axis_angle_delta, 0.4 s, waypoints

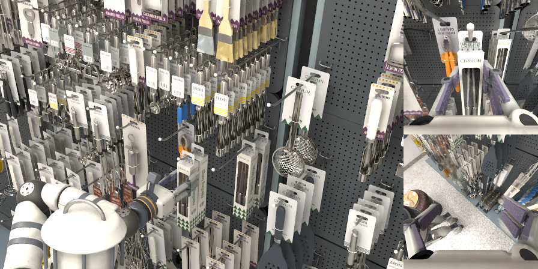R 330 -243 1130, 37 58 -73, 75 -65 -14, 120. L 522 176 1154, 100 8 0, 8 -100 0, 42. Camera -358 -612 2050, 64 54 -54, 66 -75 3

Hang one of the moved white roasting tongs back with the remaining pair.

left position: -6.7 -0.7 2.5; rotation: -0.10 1.00 -0.03 9.7; gripper: 3.8
